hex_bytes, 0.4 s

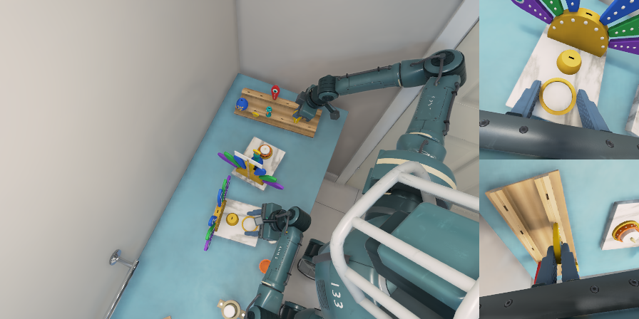R 163 1064 605, -33 93 14, -37 0 -93, 8. L -11 1131 224, -67 74 9, 14 0 99, 56. Base. Camera 1163, -4 93 37, 100 4 0

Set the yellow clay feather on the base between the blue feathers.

7688066828078027F0FF5800800800800800800930800800800
